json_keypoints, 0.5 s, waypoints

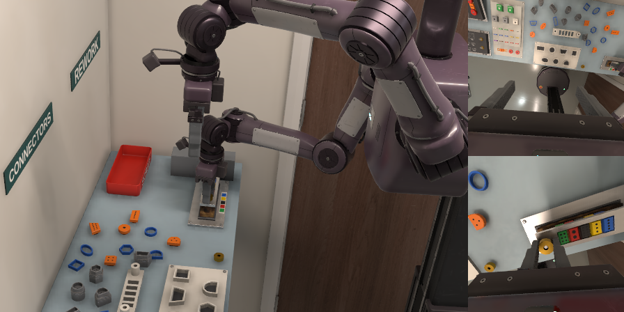R 480 -306 75, 0 0 -100, -28 -96 0, 24. L 507 156 522, 0 0 -100, 0 -100 0, 110. Base. Camera 470 1276 1138, -3 -86 -51, -100 -1 7
{"right": {"points": [480.4, -306.4, 195.3, 486.5, -284.9, 75.3, 474.4, -327.1, 75.2]}, "left": {"points": [507.1, 155.8, 642.0, 507.0, 90.7, 522.0, 507.2, 220.7, 521.9]}, "base": [0.0, 0.0, 0.000]}

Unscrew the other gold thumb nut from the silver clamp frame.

{"right": {"points": [479.7, -306.6, 195.3, 477.1, -278.8, 75.3, 482.9, -334.5, 75.3]}, "left": {"points": [507.5, 154.7, 641.8, 507.4, 89.7, 521.8, 507.6, 219.7, 521.8]}, "base": [-0.2, 0.0, 0.000]}
